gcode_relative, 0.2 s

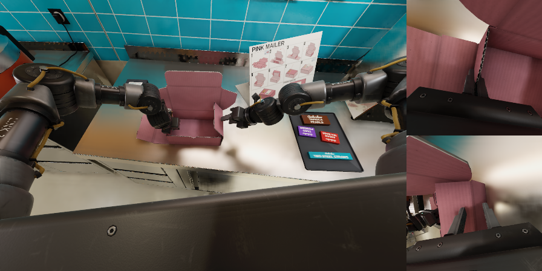R 501 -161 102, 43 49 -76, -1 -83 -55, 38. L 544 107 18, 34 -6 -94, -16 -99 0, 3. Base. Camera 113 -8 654, 50 -5 -86, -11 -99 0

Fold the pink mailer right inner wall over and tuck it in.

T1 G91 G1 X3.7 Y16.2 Z-0.6 A-1.8 B0.3 C-0.3 S57.2
T2 G91 G1 X0.0 Y0.0 Z0.0 A0.0 B0.0 C0.0 S0.2
